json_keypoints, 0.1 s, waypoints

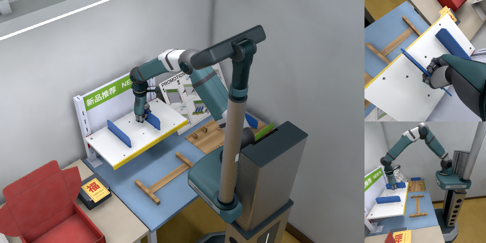R 569 72 240, 6 -60 -80, -10 79 -60, 0, tips 19 60 113, 22 63 90, 5 65 94. Base. Camera -626 809 1466, 58 -45 -68, -62 -79 0
{"arm": {"points": [561.3, 144.3, 335.4, 569.8, 64.5, 245.7, 567.8, 80.3, 233.7], "thumb": [18.6, 60.4, 113.4], "index": [22.4, 62.6, 89.9], "middle": [4.7, 64.8, 93.6]}, "base": [0.0, 0.0, 0.000]}

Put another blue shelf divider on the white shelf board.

{"arm": {"points": [584.7, 189.3, 322.7, 593.9, 109.6, 232.9, 592.0, 125.5, 220.8], "thumb": [19.9, 68.4, 107.7], "index": [22.3, 61.9, 90.8], "middle": [4.7, 63.7, 94.7]}}
